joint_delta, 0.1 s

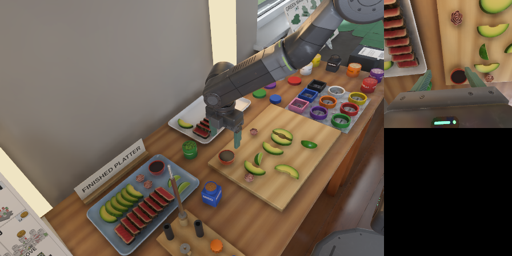R joints -20 50 75 0 55 114, 615 134 72, 0 1 -100, -100 7 0, 83. Torso joints 465. Base. Camera 245 641 693, 53 -52 -67, -77 -63 -12

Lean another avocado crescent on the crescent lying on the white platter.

R467452607502444532500 B500500500
